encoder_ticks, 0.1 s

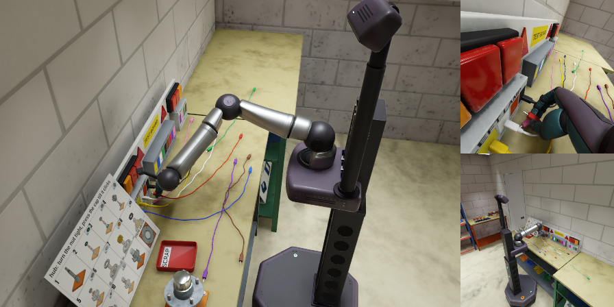R joints 2 79 59 73 76 -90 -18, 651 171 917, 37 4 -93, 11 -99 0, 7, tips 15 37 124, 23 60 125, 7 59 125, -11 43 56, -22 41 51. Torso joints 766. Base. Camera 84 1267 2070, 19 -76 -62, -97 -24 0
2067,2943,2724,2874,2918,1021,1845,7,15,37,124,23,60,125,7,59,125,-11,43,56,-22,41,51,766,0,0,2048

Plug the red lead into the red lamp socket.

2030,2965,2743,2719,3001,972,1645,0,17,57,116,22,49,121,6,49,120,-11,43,56,-21,41,51,766,0,0,2048
